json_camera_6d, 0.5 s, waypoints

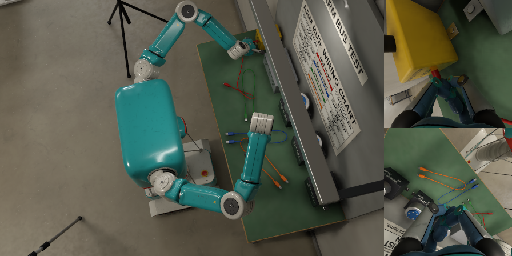R 256 60 1339, 12 35 93, -21 -91 37, 20, tips 0 8 112, -17 0 76, 0 41 123, 12 0 97. L 318 -423 1786, 51 -28 81, 49 87 0, 2, tips 0 -8 110, -17 0 76, 0 -24 123, 12 0 97. Base. Camera 1577, -12 -35 -93
{"right": {"position": [0.256, 0.060, 1.339], "rotation": [-0.971, 0.236, 0.041, -0.205, -0.908, 0.366], "gripper": 0.020, "thumb": [0.000, 0.008, 0.112], "index": [-0.017, 0.000, 0.076], "middle": [0.000, 0.041, 0.123], "ring": [0.012, 0.000, 0.097]}, "left": {"position": [0.318, -0.423, 1.786], "rotation": [0.706, -0.399, -0.585, 0.490, 0.872, -0.003], "gripper": 0.002, "thumb": [0.000, -0.008, 0.110], "index": [-0.017, 0.000, 0.076], "middle": [0.000, -0.024, 0.123], "ring": [0.012, 0.000, 0.097]}, "base": [0.000, 0.000, 0.000]}

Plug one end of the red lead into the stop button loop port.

{"right": {"position": [0.257, 0.060, 1.340], "rotation": [-0.971, 0.236, 0.041, -0.205, -0.908, 0.366], "gripper": 0.005, "thumb": [0.000, 0.022, 0.093], "index": [-0.017, 0.000, 0.080], "middle": [0.000, 0.042, 0.123], "ring": [0.014, 0.000, 0.097]}, "left": {"position": [0.324, -0.425, 1.785], "rotation": [0.705, -0.392, -0.591, 0.484, 0.875, -0.004], "gripper": 0.010, "thumb": [0.000, -0.018, 0.098], "index": [-0.017, 0.000, 0.080], "middle": [0.000, -0.042, 0.123], "ring": [0.014, 0.000, 0.097]}, "base": [0.000, 0.000, 0.000]}
